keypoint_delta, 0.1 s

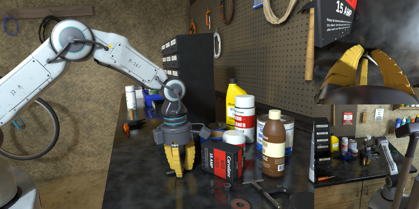R 46 317 556, 5 100 1, -24 2 -97, 23. Camera 324, -2 20 98, 100 8 0

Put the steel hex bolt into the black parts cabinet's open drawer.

R501503498496500486503499515
